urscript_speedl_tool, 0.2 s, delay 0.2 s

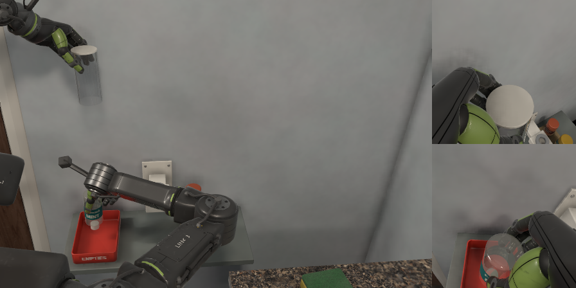R -306 786 946, -39 92 9, 23 1 97, 42, tips 15 17 124, 21 75 125, 4 74 125, -12 67 122, -27 69 109. L -297 386 978, 58 82 -4, -6 -1 -100, 51, tips 16 -13 124, 20 -79 125, 4 -78 125, -13 -71 122, -27 -72 109. Camera 926, 2 52 85, 100 -4 0

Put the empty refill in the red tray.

speedl(in_tool([-0.006, 0.001, 0.011, 0.00, 0.00, 0.00]), a=5) # right
rq_move(182) # right
set_thumb([0.000, 0.000, 0.000]) # right
set_index([0.000, 0.000, 0.000]) # right
set_middle([0.000, 0.000, 0.000]) # right
set_ring([0.000, 0.000, 0.000]) # right
set_little([0.000, 0.000, 0.000]) # right
speedl(in_tool([0.000, 0.000, 0.000, 0.00, 0.00, 0.00]), a=5) # left
rq_move(158) # left
set_thumb([0.000, 0.000, 0.000]) # left
set_index([0.000, 0.000, 0.000]) # left
set_middle([0.000, 0.000, 0.000]) # left
set_ring([0.000, 0.000, 0.000]) # left
set_little([0.000, 0.000, 0.000]) # left
